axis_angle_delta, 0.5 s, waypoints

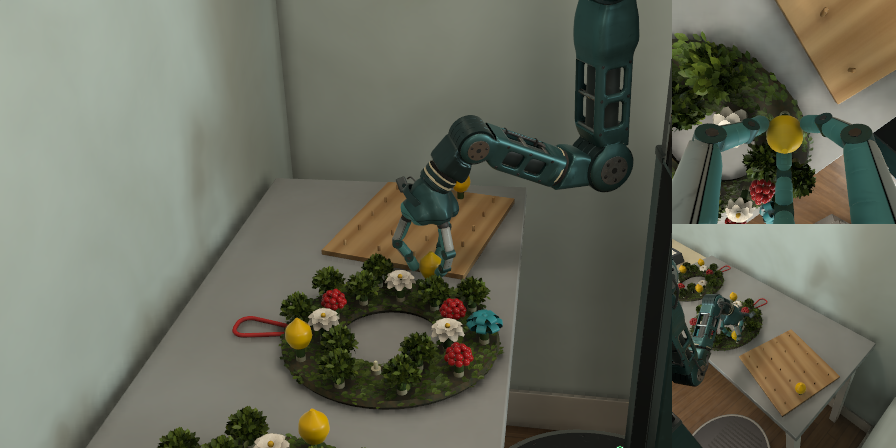R 354 93 923, 0 0 -100, -100 -6 0, 41, tips 0 -28 152, 26 15 152, -24 14 153. Base. Camera 331 1445 1695, 12 -88 -45, -99 -10 -7

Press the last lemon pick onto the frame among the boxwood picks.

position: 0.2 -5.3 4.2; rotation: -0.04 0.01 -1.00 10.2; gripper: 4.8; thumb: 0.0 -0.4 0.0; index: 0.2 0.1 0.0; middle: -0.4 0.2 0.0
base: 0.0 0.0 0.0
